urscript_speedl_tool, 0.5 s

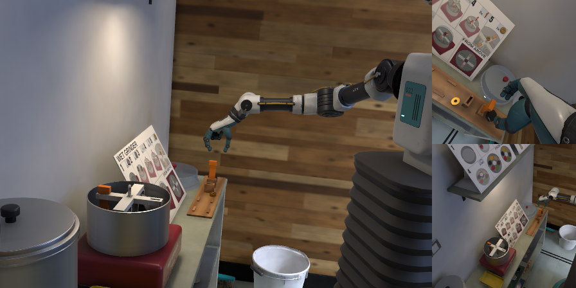R 47 522 1811, 0 100 0, -100 0 10, 46, tips 15 16 124, 23 77 125, 7 77 125, -10 40 66, -22 39 60. Base. Camera 692, 2 27 96, 100 -8 0

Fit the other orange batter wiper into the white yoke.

speedl(in_tool([0.010, 0.017, 0.058, 0.00, 0.00, 0.07]), a=5)
rq_move(135)
set_thumb([0.000, 0.000, 0.000])
set_index([0.000, 0.000, 0.000])
set_middle([0.000, 0.000, 0.000])
set_ring([0.000, 0.000, 0.000])
set_little([0.000, 0.000, 0.000])
set_base([0.000, 0.000, 0.000])
